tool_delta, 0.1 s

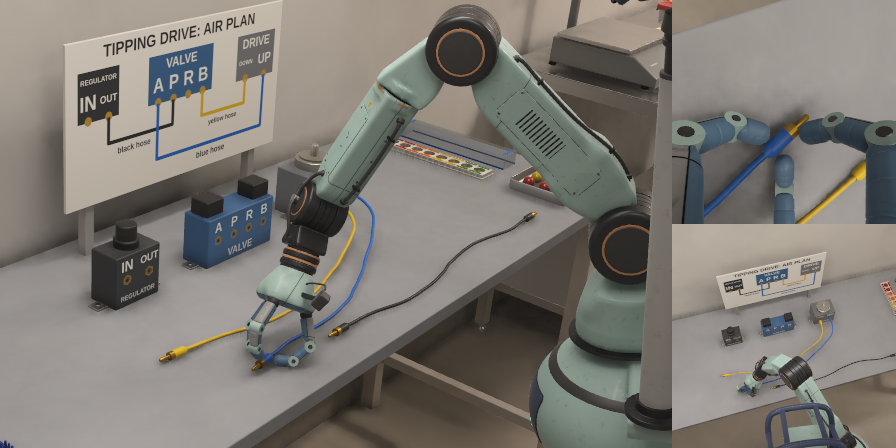R -28 911 1491, -26 84 -48, -96 -27 6, 29, tips 0 -22 132, 19 12 133, -20 12 132. Base. Camera 1769, 4 41 91, 100 -9 0

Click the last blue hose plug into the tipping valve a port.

R498500502499500500493t500504501i496497500m503498501 B500500500
